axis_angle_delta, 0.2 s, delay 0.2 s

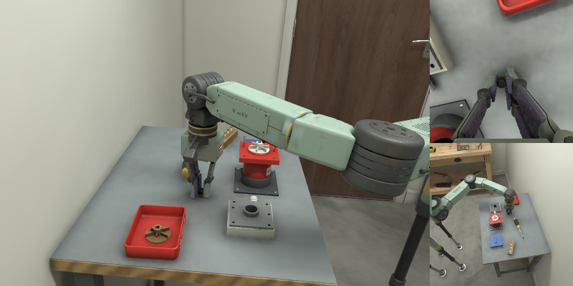R 771 -64 18, 0 0 -100, 91 -41 0, 13. Base. Camera 820 630 473, -10 -90 -43, -100 9 4

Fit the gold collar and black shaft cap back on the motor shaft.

position: 0.0 0.0 1.7; rotation: -0.23 -0.97 -0.11 0.1; gripper: 0.0
base: 0.0 0.0 0.0
